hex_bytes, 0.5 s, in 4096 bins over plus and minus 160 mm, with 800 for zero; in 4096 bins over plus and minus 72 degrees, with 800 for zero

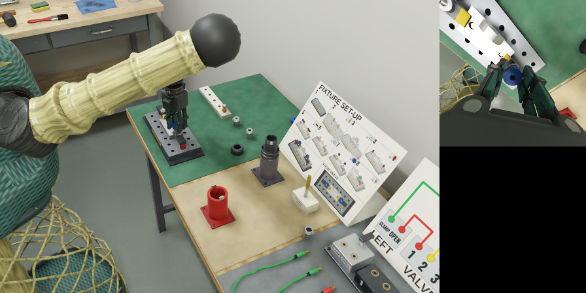R -158 929 1192, 0 100 -1, 83 -1 -56, 33. Camera 1894, 0 66 75, 100 0 0

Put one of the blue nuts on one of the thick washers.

7FF80989C800800800FFF
